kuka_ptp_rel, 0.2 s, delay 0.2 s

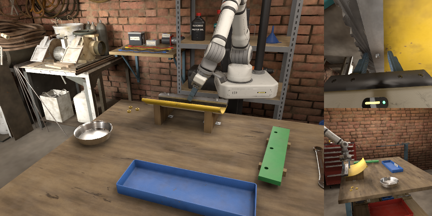R joints 24 28 102 -33 51 105, 514 -305 91, -13 -41 -90, 95 -30 0, 46. Torso joints 421. Base. Camera 1567 -335 529, -90 -9 -43, -8 100 -4

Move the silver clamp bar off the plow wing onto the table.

PTP_REL {A1 -0.01, A2 -0.21, A3 0.01, A4 0.07, A5 0.15, A6 -0.12}
GRIP(14.2)
